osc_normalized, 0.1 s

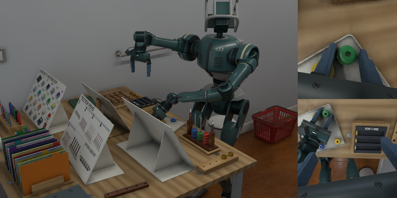R 544 -202 306, -1 0 -100, 0 -100 0, 110. L 586 -114 20, 55 -45 -70, -63 -78 1, 39. Base. Camera 2068 1184 994, -70 -61 -38, -65 76 -1

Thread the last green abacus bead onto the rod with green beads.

[0.000, 0.000, 0.000, 0.000, 0.000, 0.000, -1.00, 0.000, 0.000, 0.000, 0.000, 0.000, 0.000, 0.55, 0.000, 0.000, 0.000]
